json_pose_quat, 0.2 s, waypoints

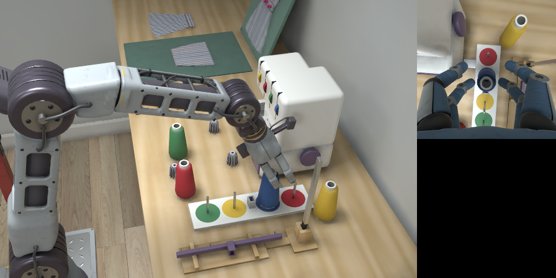R 888 52 125, 43 4 -90, 9 -100 0, 66, tips 18 -41 147, 18 41 147, -18 31 147, -18 -31 147. Camera 560 -707 944, 16 73 -66, 98 -21 -1
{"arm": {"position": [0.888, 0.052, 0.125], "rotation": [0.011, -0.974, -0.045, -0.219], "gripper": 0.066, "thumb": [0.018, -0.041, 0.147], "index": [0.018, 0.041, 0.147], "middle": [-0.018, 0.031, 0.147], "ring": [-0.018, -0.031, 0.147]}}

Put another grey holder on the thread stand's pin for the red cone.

{"arm": {"position": [0.875, 0.063, 0.148], "rotation": [0.011, -0.976, -0.041, -0.215], "gripper": 0.051, "thumb": [0.018, -0.034, 0.147], "index": [0.018, 0.031, 0.147], "middle": [-0.018, 0.032, 0.147]}}
